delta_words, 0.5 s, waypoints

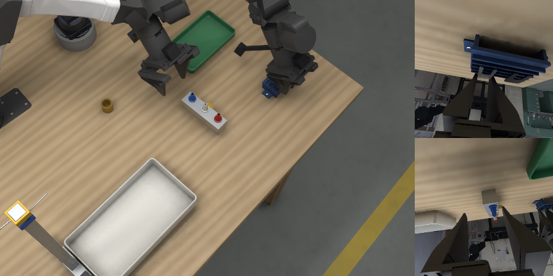R -43 1039 609, 46 77 -44, 67 2 74, 62. L 232 1072 623, 43 81 -40, 67 1 74, 21. Camera 1956, 4 91 41, 100 -4 0

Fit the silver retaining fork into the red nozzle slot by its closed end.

R right 0 tipaway 0 L left 5 up 8 near 3 cw 5 close 10
